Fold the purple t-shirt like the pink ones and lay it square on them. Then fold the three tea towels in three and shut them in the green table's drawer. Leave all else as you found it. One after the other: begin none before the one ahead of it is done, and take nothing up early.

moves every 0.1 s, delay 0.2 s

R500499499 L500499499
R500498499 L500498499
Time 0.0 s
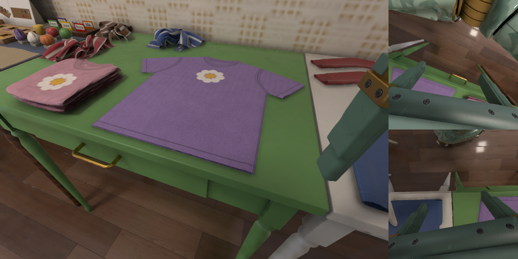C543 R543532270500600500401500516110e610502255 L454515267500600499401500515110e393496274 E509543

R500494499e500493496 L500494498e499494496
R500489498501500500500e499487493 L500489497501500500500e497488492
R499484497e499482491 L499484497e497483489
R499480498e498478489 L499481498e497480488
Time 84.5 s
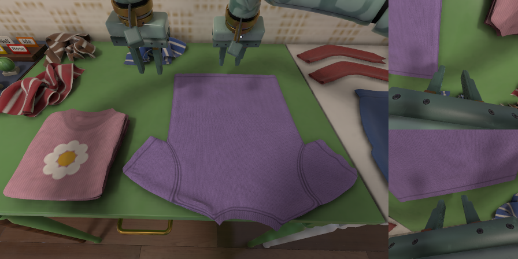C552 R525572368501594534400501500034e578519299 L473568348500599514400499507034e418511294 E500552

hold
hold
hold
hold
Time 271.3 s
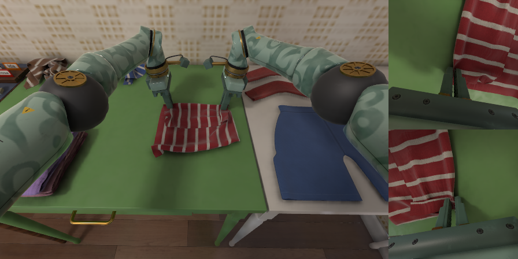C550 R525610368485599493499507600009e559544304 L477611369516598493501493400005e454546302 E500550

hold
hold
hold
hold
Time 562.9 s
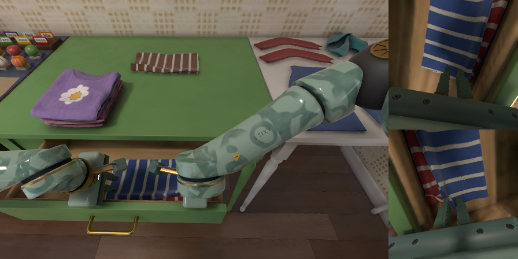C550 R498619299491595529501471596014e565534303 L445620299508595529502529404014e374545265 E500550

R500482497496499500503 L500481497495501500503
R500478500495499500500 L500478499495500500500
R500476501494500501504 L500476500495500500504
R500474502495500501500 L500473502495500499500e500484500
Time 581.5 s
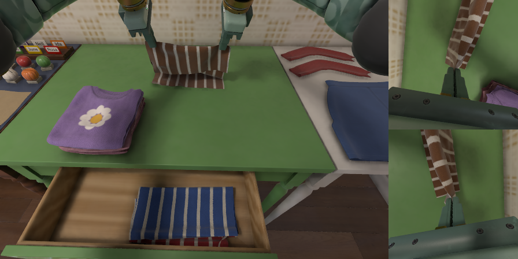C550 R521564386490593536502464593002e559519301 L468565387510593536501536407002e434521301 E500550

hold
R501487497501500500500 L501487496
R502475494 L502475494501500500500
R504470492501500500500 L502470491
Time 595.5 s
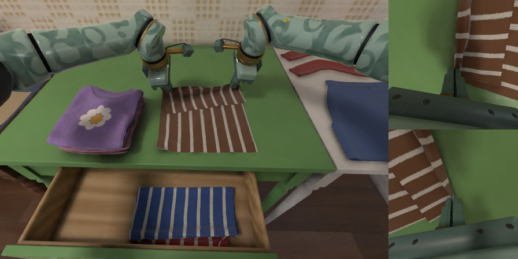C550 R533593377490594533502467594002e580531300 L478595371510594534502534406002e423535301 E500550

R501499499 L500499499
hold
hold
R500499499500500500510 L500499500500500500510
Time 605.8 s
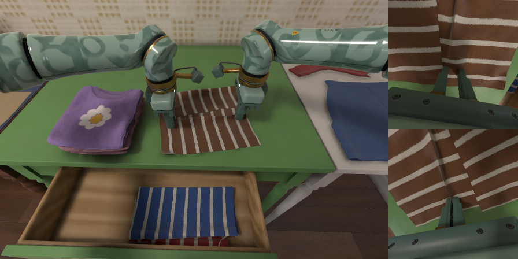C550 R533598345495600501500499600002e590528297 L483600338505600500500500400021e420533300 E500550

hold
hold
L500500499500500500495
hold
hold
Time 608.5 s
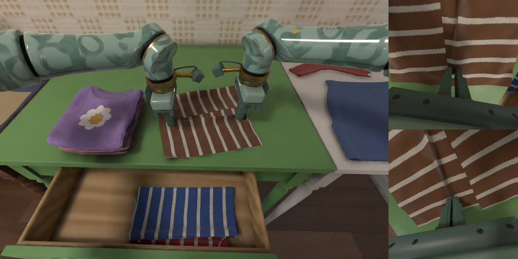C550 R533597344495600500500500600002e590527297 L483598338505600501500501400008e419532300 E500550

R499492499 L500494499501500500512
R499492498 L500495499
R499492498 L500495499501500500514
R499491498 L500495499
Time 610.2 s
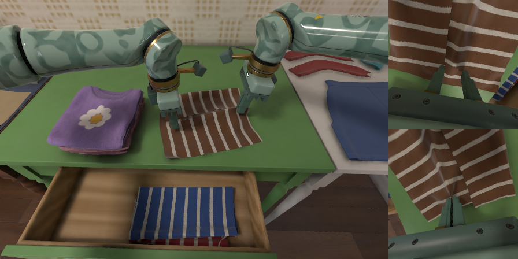C550 R533590343483599500500500600002e595526295 L485596336505600504520503402035e420531300 E500550

L500506500
L500506499
L500505499
L500503499
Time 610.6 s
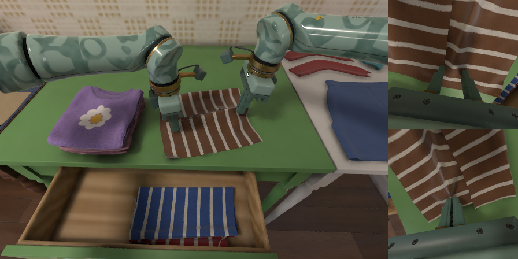C550 R533590343483598500500500600002e595526294 L486599336505600504520502402035e420533300 E500550

hold
hold
L500501499500500500495
hold
hold
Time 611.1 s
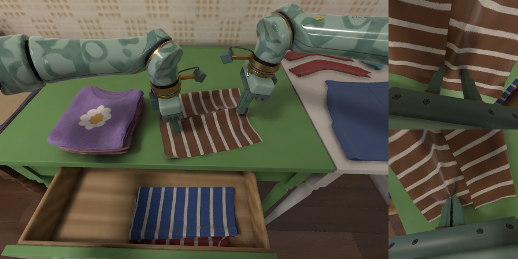C550 R533590343483599500500500600002e595526294 L486600336505600504520502402035e420533300 E500550

hold
L500501500500500500495
hold
hold
hold
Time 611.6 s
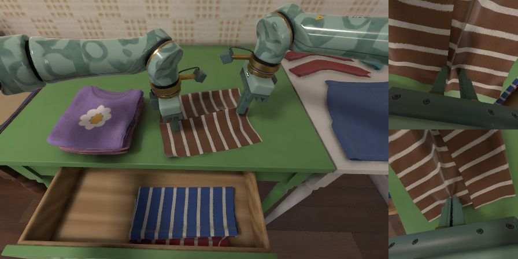C550 R533590343483599500500500600002e595526294 L486600336505600503520502402025e420533300 E500550

L500501499500500500495
hold
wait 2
L500501499500500500495
hold
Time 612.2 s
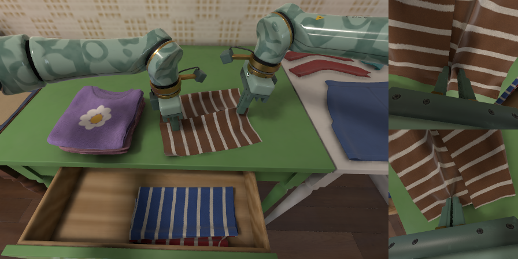C550 R533590343483599500500500600002e595526294 L486600336505600503520502402020e420533300 E500550

hold
hold
L500501500500500500495
hold
L500501499
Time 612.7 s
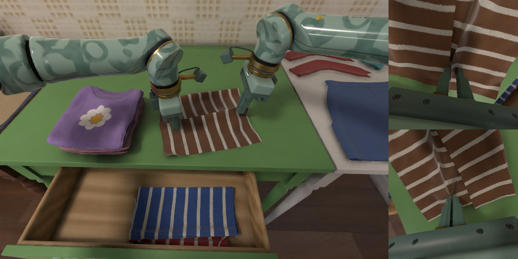C550 R533590343483599500500500600002e595526294 L486600336505600504520502402015e420533300 E500550

hold
L500501499500500500497
hold
L500501499500500500504
hold
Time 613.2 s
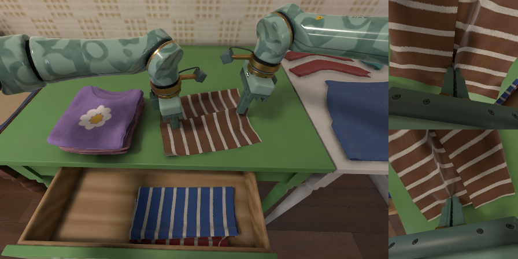C550 R533590343483599500500500600002e595526294 L486600336505600504520503402003e420533300 E500550

L500501499500500499495
hold
hold
hold
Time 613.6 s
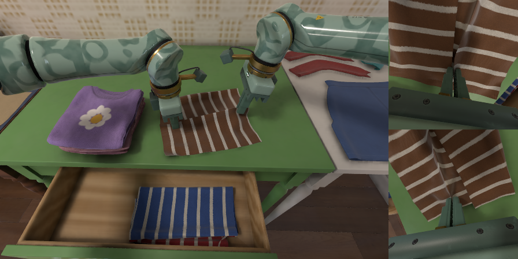C550 R533590343483599500500500600002e595526294 L486600336505600504520503402002e420533300 E500550

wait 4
R500499500501500500500 L500497501500501500500
R500498501502500500500 L499492503500502499500
R500497502503500500500 L499489504501502499500
R500496502503500499500 L499488505502503499500
R500495503503500499500 L500487507502503499500
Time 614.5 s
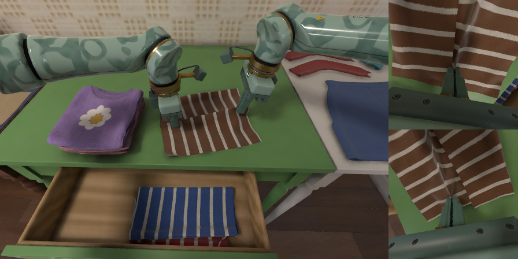C550 R533590343483599501500499600002e596526294 L486598336506600504519503402002e420533300 E500550

R500495504503500499500 L500486509502503499500
R500494504503501500500 L499486509503503499500
R500493505504501500500 L499485509503503499500
R500491507504500499500 L499485511503504499500
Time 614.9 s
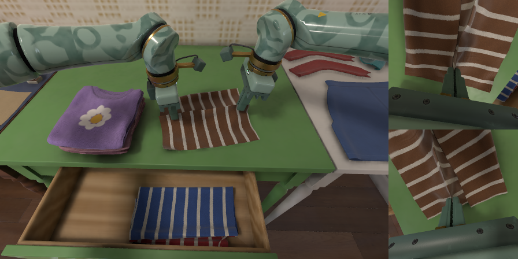C550 R533588345484599506500494600002e596525294 L485593340508600506515505401002e419530300 E500550

R500490509504500498500 L500485513504504499500
R500488512504500498500 L500484516504504499500
R500486514504500499500 L500482518505505499500
R500483516505501499500 L500482519505505499500
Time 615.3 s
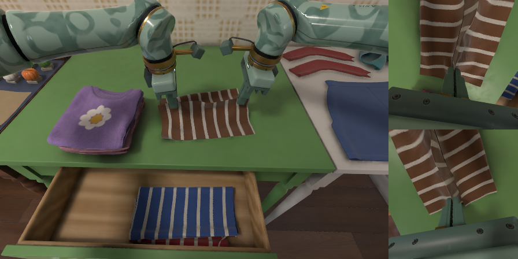C550 R533585348485598511501489599002e595523294 L485587345510599511510510401002e420527299 E500550

R500482517505501499500 L500482520506504500500
R500483517504500499500 L500481519506503500500
R500482516504500499500 L500481518505502500500
R500482515504500500500 L500481516504501500500
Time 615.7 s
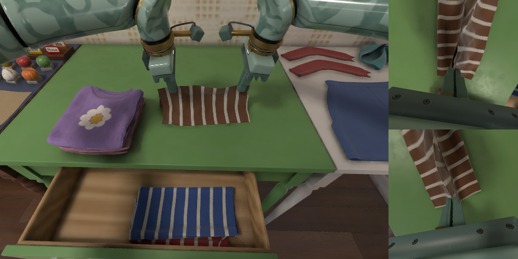C550 R533578355487598517502483598002e592520295 L485579354512598517503517401002e422523299 E500550

R500482514504500500500 L500481515504501500500
R500482514504501500500 L500482514504500500500
R500482514504501500500 L500482514504500499500
R500481513504500500500 L500481513504500499500
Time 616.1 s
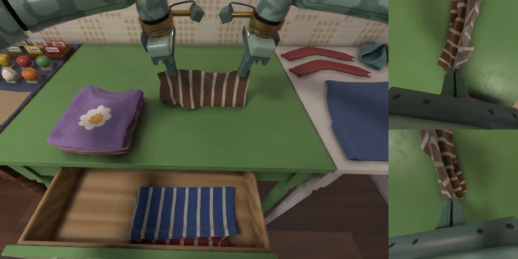C550 R533571362488597522501478597002e588517296 L485571361512597523501523403002e425520299 E500550

R500480513504500500500 L501481512504500500500
R500480513504500500500 L501480512504500500500
R500481511504500500500 L500481511503499500500
R500488506 L500489506
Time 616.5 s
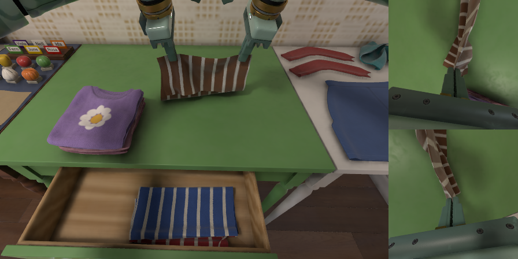C550 R533562369488595528502472596002e584514296 L485563368512595528501528404002e429517299 E500550

L500496502501500500500
L500499500
hold
hold
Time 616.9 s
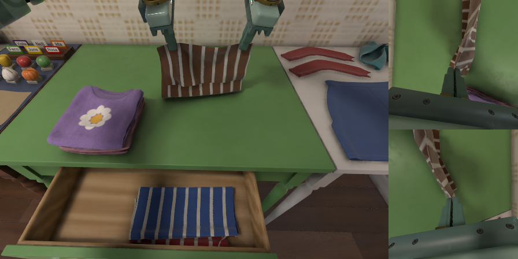C550 R533557372488594531502469595002e582512296 L485558371512594530502530405002e432515299 E500550

R500499500
hold
hold
hold
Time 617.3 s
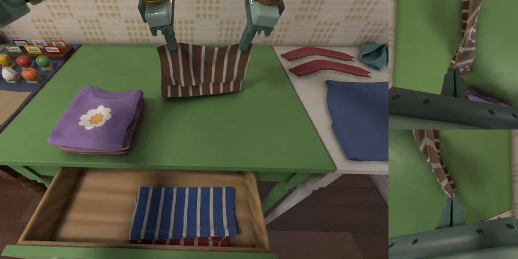C550 R533557372488594531502469595002e582512296 L485558371512594531502531405002e432515299 E500550

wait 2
R500489499501500500500 L500489499501500500500
R500479498 L499479498
R500475497501500500500 L499475497501500500500
R500477497 L500477497501500500500
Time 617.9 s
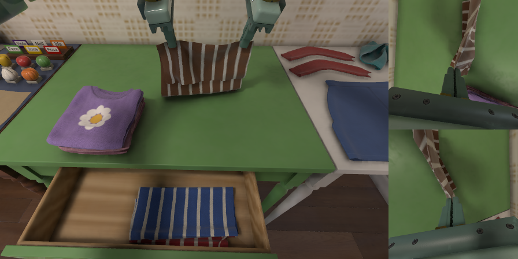C550 R533554372488594531502469595002e582511296 L485555371512594531502531405002e432514299 E500550

R500477498501500500500 L500478497
R500477496 L499477496
R499475494 L499475495
R499474493 L499474493
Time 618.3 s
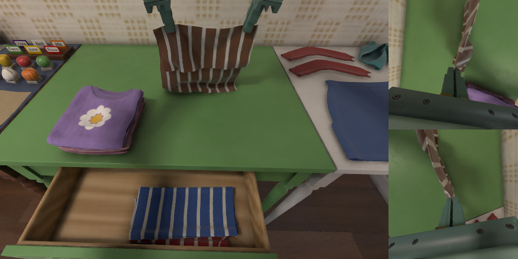C550 R533544371488594532502468595002e580506294 L484546370512594532502532405002e433509297 E500550

R499475491499500500500 L499475491499500501500
R499475489498500500500 L499476490
R499480487498500500500 L499480488498501500500
R498486485498500500500 L498486486
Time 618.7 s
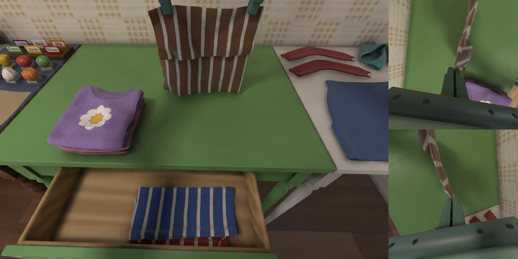C550 R533534368488594531502469595002e579501292 L484535367512594531502531405002e435503295 E500550

R498492484498500500500 L498492485498500500500
R498497482497500500500 L498496483497500500500
R499498479497500500500 L498498480497500500500e488499499
R499498476497500500500 L498498477496500500500
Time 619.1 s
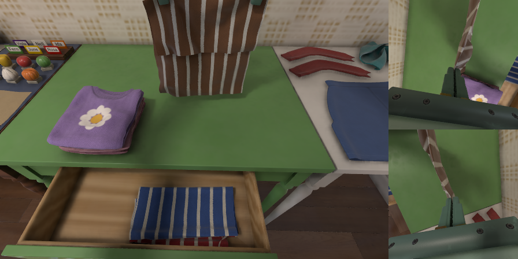C550 R532529362488595529502471596002e579497290 L483530362512595529501529404002e433499293 E500550

R499499474496500500500 L498499475496500500500
R498498472496499500500 L498498472496501500500
R498498469495499500500 L498499469495501501500
R498499467495500500500 L498499467495500501500
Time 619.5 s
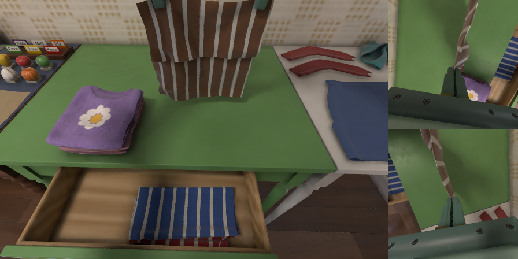C550 R531528351488596524502477597002e585494286 L483529351512596523501523403002e427497291 E500550

R498499465495500500500 L497499465495500500500
R498499466494500500500 L497499466495501500500
R499499479 L498499478496501500500
R500500492
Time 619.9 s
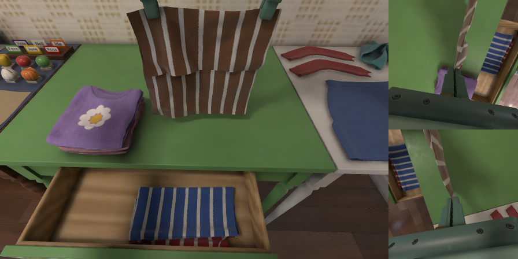C550 R530528337488598517501483599002e591493283 L482529337512598517501517401002e420496288 E500550

hold
hold
hold
hold
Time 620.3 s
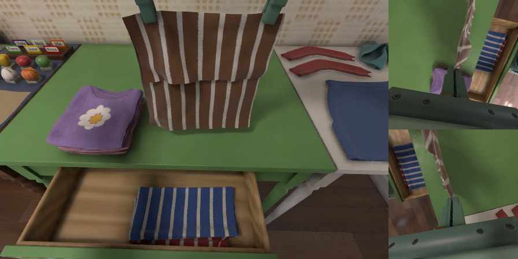C550 R530528333488598514502486599002e592492281 L482529333512598514500514401002e418495287 E500550

hold
hold
hold
hold
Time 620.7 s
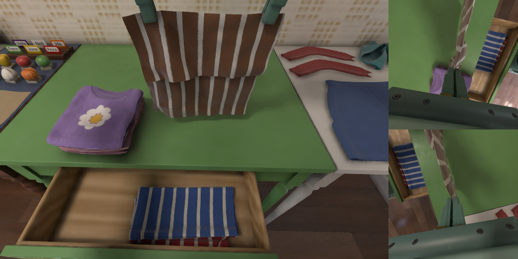C550 R530528333488598514501486599002e592492281 L482529333512598514500514401002e418495287 E500550

hold
hold
hold
hold
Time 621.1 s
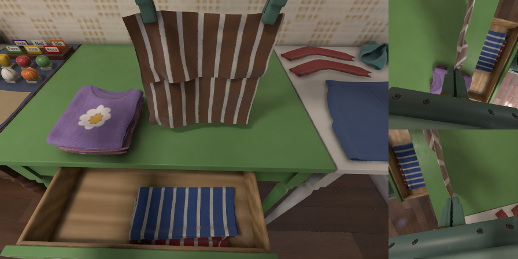C550 R530528333488598514501486599002e592492281 L482529333512598514500514401002e418495287 E500550

hold
hold
hold
hold
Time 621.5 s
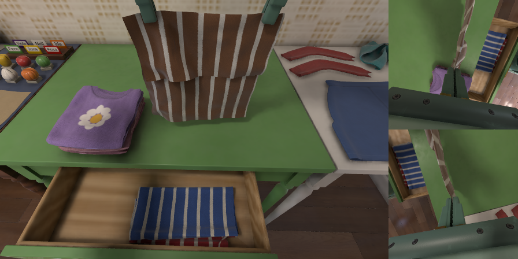C550 R530528333488598514501486599002e592492281 L482529333512598514500514401002e418495287 E500550

hold
hold
hold
hold
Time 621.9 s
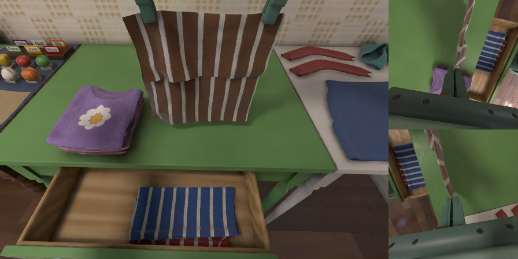C550 R530528333488598514501486599002e592492281 L482529333512598514500514401002e418495287 E500550

hold
hold
hold
hold
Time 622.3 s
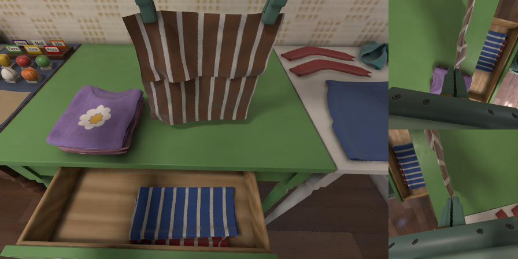C550 R530528333488598514501486599002e592492281 L482529333512598514500514401002e418495287 E500550

hold
hold
hold
hold
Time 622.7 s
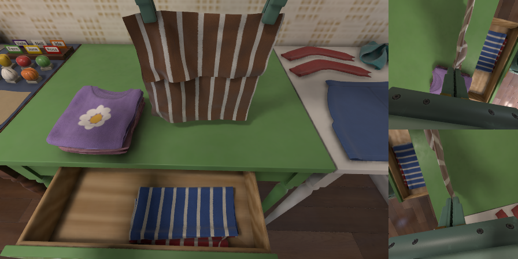C550 R530528333488598514501486599002e592492281 L482529333512598514500514401002e418495287 E500550

hold
hold
hold
hold
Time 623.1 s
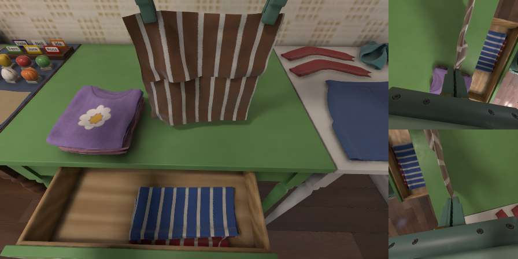C550 R530528333488598514501486599002e592492281 L482529333512598514500514401002e418495287 E500550

hold
hold
hold
hold
hold
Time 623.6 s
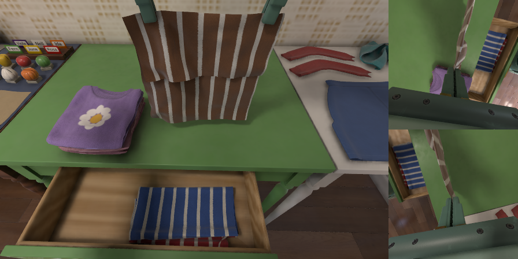C550 R530528333488598514501486599002e592492281 L482529333512598514500514401002e418495287 E500550

hold
hold
hold
B499500500
B491497500
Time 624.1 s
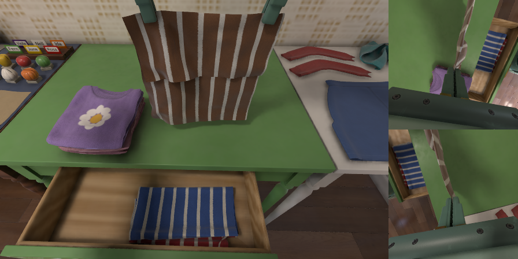C550 R530528333488598514501486599002e592492281 L482529333512598514500514401002e418495287 E500550

B478493500
B465490499
B455486499
B447484499
